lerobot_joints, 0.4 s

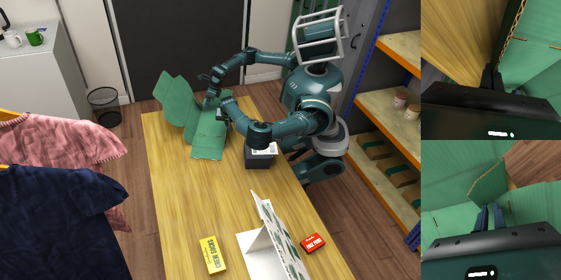R joints 81 21 -76 92 67 -88 69, 537 -35 840, 32 10 -94, -1 -99 -11, 13. L joints 114 48 -116 118 -68 53 -29, 403 104 849, 3 -42 -91, 100 2 3, 2. Torso joints 250. Base. Camera 274 1269 1884, 13 -70 -70, -99 -17 -2
{"right_j1.pos": 81.2, "right_j2.pos": 21.3, "right_j3.pos": -76.4, "right_j4.pos": 91.5, "right_j5.pos": 66.7, "right_j6.pos": -87.8, "right_j7.pos": 68.9, "right_grip.pos": 12, "left_j1.pos": 114.4, "left_j2.pos": 47.9, "left_j3.pos": -116.5, "left_j4.pos": 117.8, "left_j5.pos": -68.2, "left_j6.pos": 52.9, "left_j7.pos": -29.3, "left_grip.pos": 2, "t1.pos": 249.9, "forward.pos": 0.0, "left.pos": 0.0, "turn_left.pos": 0.0}

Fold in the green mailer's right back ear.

{"right_j1.pos": 77.4, "right_j2.pos": 31.5, "right_j3.pos": -70.3, "right_j4.pos": 98.7, "right_j5.pos": 74.7, "right_j6.pos": -85.3, "right_j7.pos": 66.1, "right_grip.pos": 12, "left_j1.pos": 113.8, "left_j2.pos": 48.4, "left_j3.pos": -116.5, "left_j4.pos": 117.8, "left_j5.pos": -67.9, "left_j6.pos": 52.6, "left_j7.pos": -30.3, "left_grip.pos": 0, "t1.pos": 249.7, "forward.pos": 0.0, "left.pos": -0.1, "turn_left.pos": 0.0}
